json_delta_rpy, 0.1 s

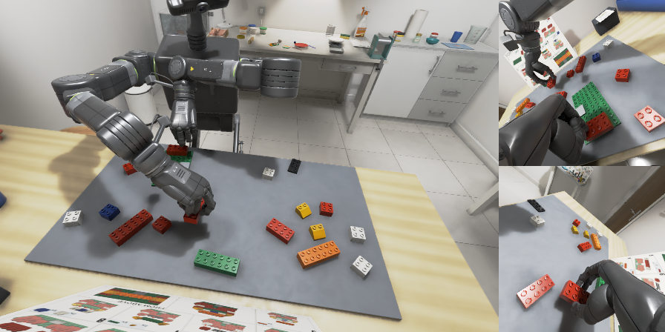R 623 64 73, 0 0 -100, 21 98 0, 27, tips 15 25 124, 24 67 125, 7 67 125, -10 43 56, -22 41 51. L 361 -25 59, 0 0 -100, -100 -3 0, 0, tips 21 -44 80, 18 -46 124, 6 -43 75, -10 -40 66, -22 -39 60. Base. Camera 965 172 525, -74 3 -68, -1 100 5

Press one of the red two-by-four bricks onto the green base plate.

{"right": {"grip": 0.12}, "left": {"position": {"x": 0.0, "y": -0.2, "z": 1.0}}}
